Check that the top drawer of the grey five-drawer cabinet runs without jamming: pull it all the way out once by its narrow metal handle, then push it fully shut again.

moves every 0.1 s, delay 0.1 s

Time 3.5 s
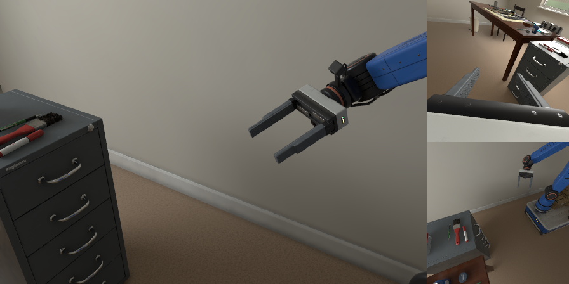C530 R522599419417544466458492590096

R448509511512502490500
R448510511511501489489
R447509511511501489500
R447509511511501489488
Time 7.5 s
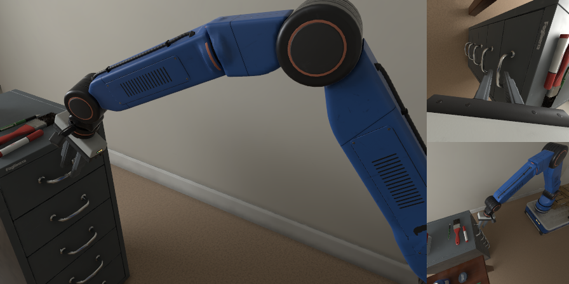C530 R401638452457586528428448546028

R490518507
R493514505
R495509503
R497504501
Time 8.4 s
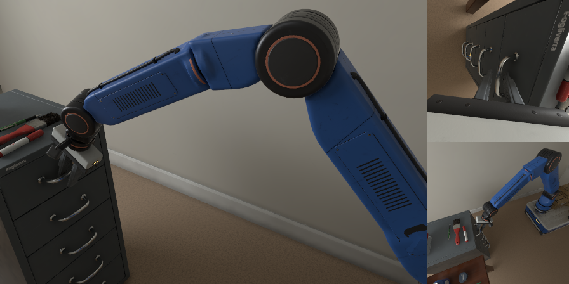C530 R396648455456586528428448546028

hold
hold
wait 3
R503498498
R507498496
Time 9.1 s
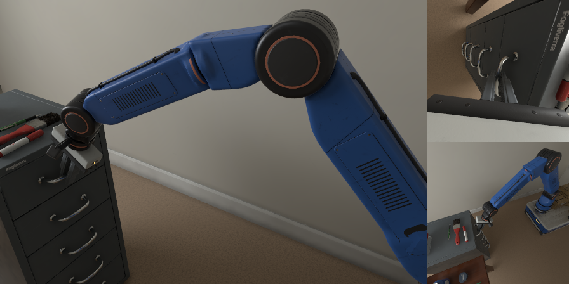C530 R396647456456585528428448546012

R514498491
R524498485500500499500
R535499478
R542499474499500498500
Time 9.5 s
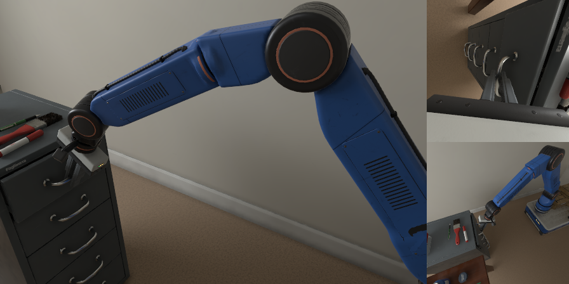C530 R402647452456585528429448546013

R545499472499500497500
R547499471499500497500
R547499471499500497500
R547499471
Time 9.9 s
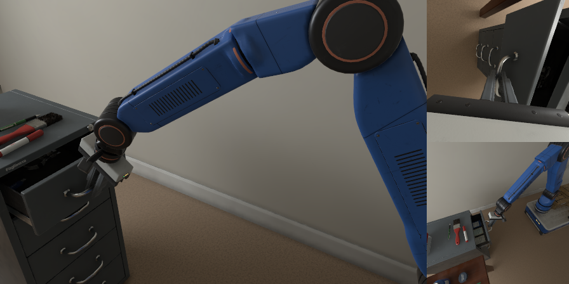C530 R420647440457586528428449547013

R547499472499500497500
R547499472
R547499472499500497500
R547499472
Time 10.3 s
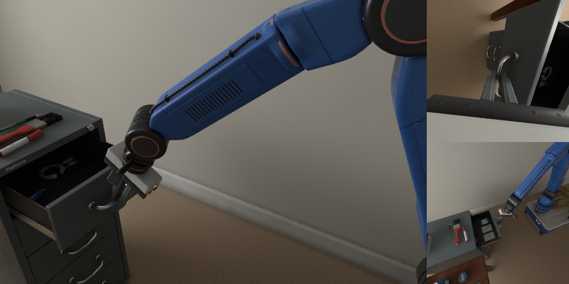C530 R439647427459587527427451547013

R546499472499500498500
R547500472499500497500
R544500474
R540500476499501497500
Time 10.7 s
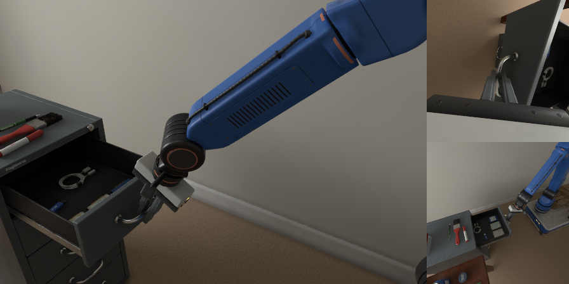C530 R458647415460588526426453548013

R532500481499502497500
R522499487
R512499493
hold
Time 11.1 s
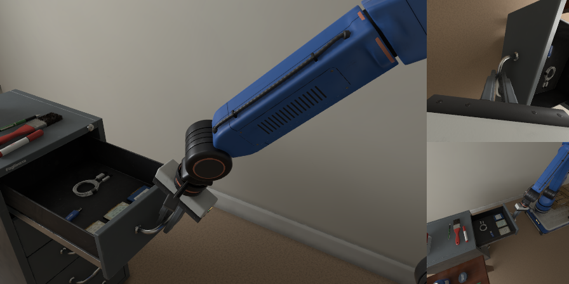C530 R469647408462589526426454549013

hold
hold
R502499499
R504499498
R506499497499501500500
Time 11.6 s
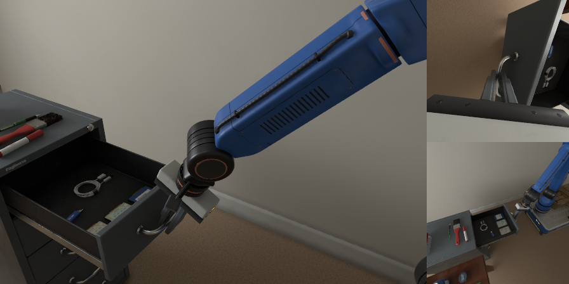C530 R470647408463589526425455549013

R506499497
R506499497
R506499497
R506499497
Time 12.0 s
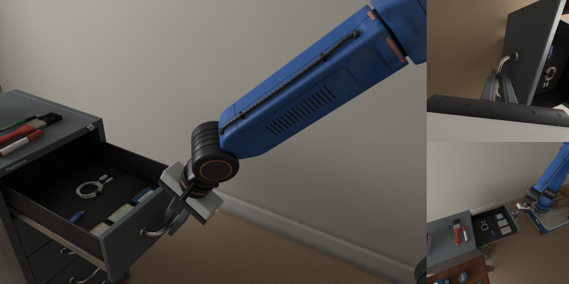C530 R472647406463589525426455549013

R506499497
R501498500500500500500
hold
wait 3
R496498502
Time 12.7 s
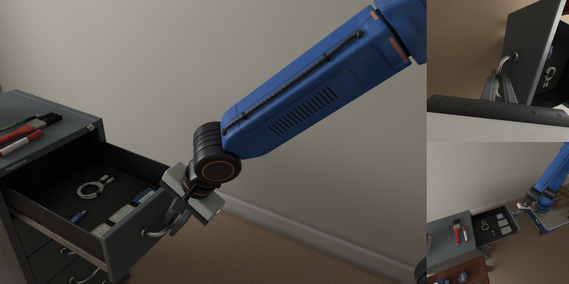C530 R472647406462589525425455549013

R491498506
R480498513
R471498518501500501500
R463498523
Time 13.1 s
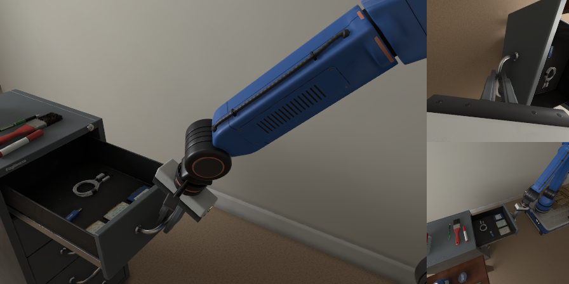C530 R467647409463589525425455549013

R459498526501500502500
R457498527
R457498527501500502500
R457498527501500503500
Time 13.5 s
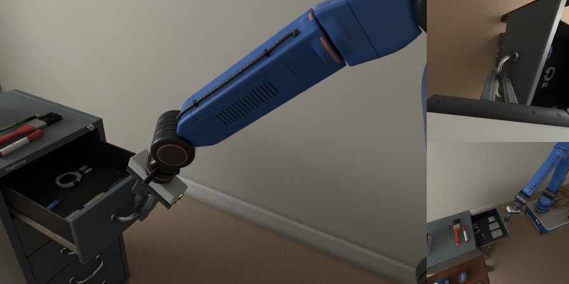C530 R450647420462589526425454548013

R458498527
R458498527501500502500
R458498527501500502500
R458498527502500502500
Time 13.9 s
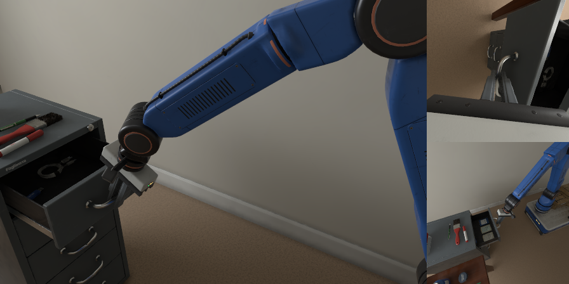C530 R432647432460588526426453548013

R458498527502500503500
R458498527
R459498526
R462498524501500502500
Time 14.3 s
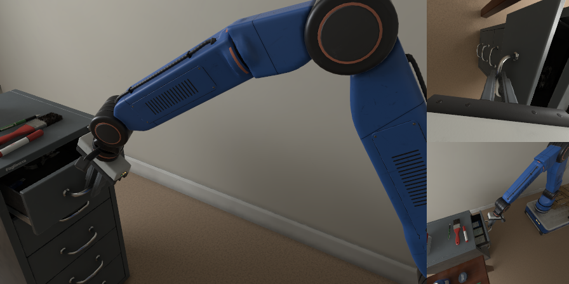C530 R415647443459587527427451547013

R466498521
R472498518501500502500
R476498515
R481498512
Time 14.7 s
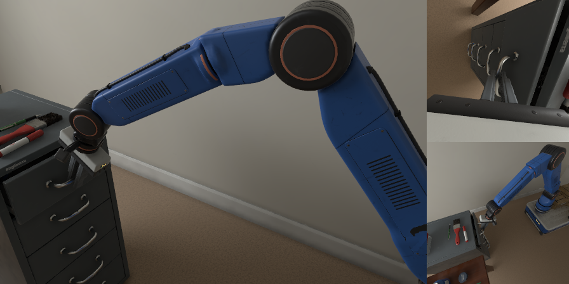C530 R401647452458586528428449547013

R485498510
R490498506
R496498503501500501500
R498498501
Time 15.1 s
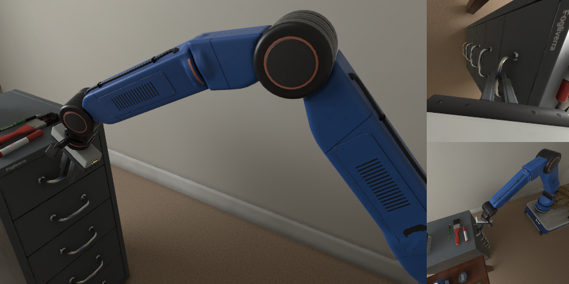C530 R396647456457586528428449547013

hold
hold
R499498500500500501516
R500498500
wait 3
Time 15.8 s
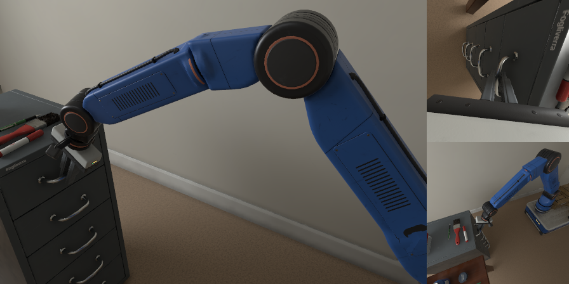C530 R396647456457586528428449547015

R501498499
R504493497
R507487495
R514477491
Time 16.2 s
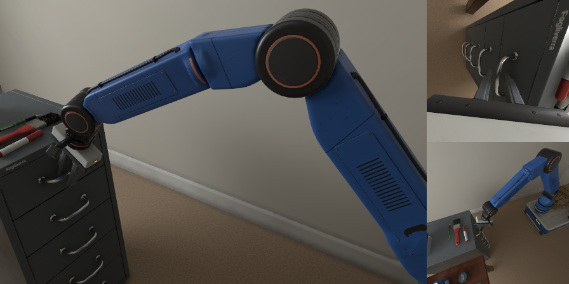C530 R396646455456586528428448547029

R521470487500500500536
R529465482
R535467478500500500540
R540471474500500500540
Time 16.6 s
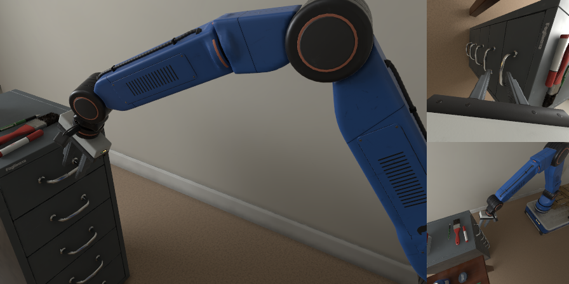C530 R406634449456585528429448547055

R542478473500500499540
R537485476500500499540
R530491481500500499521
R520496487
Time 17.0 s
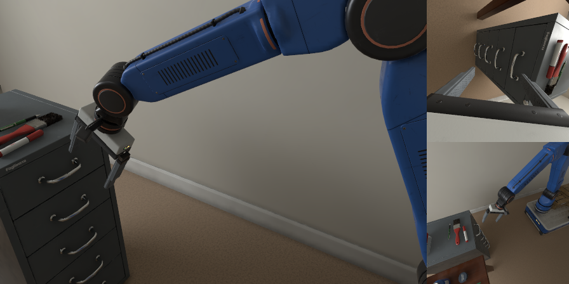C530 R422626438456585529429448546128

R512498492
R506499496
hold
hold
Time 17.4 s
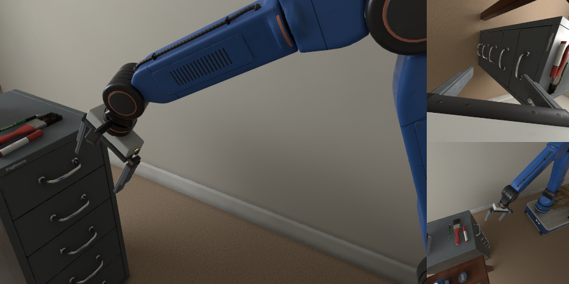C530 R427626436456585528428448546128

hold
hold
hold
hold
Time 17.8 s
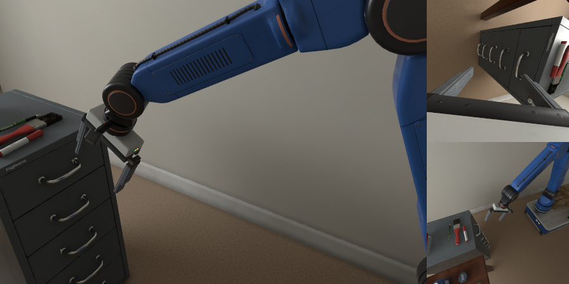C530 R427626436457586528428448546128

hold
hold
hold
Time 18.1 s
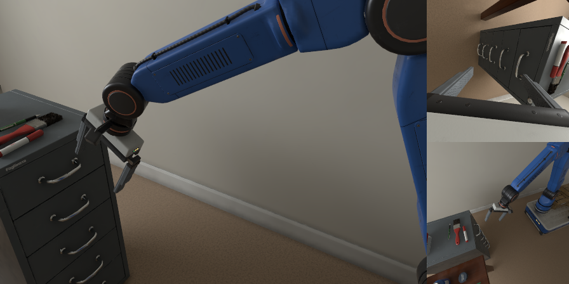C530 R427626436457586528428448546128

hold
hold
hold
hold
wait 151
done
